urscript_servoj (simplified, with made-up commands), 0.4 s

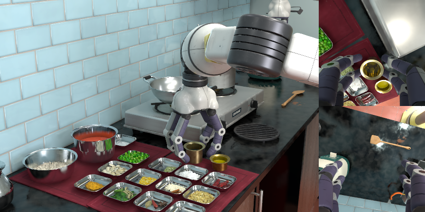R joints 1 107 9 88 107 -100 -89, 517 -868 239, 0 0 -100, 0 100 0, 202, tips 29 -117 235, 29 116 235, -29 116 235, -29 -116 235. L joints 110 23 -112 92 -71 76 -73, 713 126 39, 0 0 -100, -73 -68 0, 66, tips 29 46 234, 29 -46 235, -29 -46 235, -29 46 234. Torso joints 570. Camera 390 1494 655, 30 -90 -31, -95 -31 -1
right: servoj([0.0172, 1.8753, 0.1502, 1.5409, 1.8744, -1.7392, -1.5534])
right: rq_move(0)
right: set_thumb([0.029, -0.117, 0.235])
right: set_index([0.029, 0.116, 0.235])
right: set_middle([-0.029, 0.116, 0.235])
right: set_ring([-0.029, -0.116, 0.235])
left: servoj([1.9247, 0.3966, -1.9614, 1.6137, -1.2475, 1.3259, -1.2770])
left: rq_move(171)
left: set_thumb([0.029, 0.046, 0.234])
left: set_index([0.029, -0.046, 0.235])
left: set_middle([-0.029, -0.046, 0.235])
left: set_ring([-0.029, 0.046, 0.234])
set_torso([0.570])

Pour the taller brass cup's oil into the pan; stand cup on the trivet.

right: servoj([0.0181, 1.8748, 0.1500, 1.5410, 1.8741, -1.7393, -1.5535])
left: servoj([1.9186, 0.3990, -1.9631, 1.6192, -1.2560, 1.3162, -1.2731])
left: rq_move(173)
left: set_thumb([0.029, 0.045, 0.234])
left: set_index([0.029, -0.044, 0.235])
left: set_middle([-0.029, -0.044, 0.235])
left: set_ring([-0.029, 0.045, 0.234])
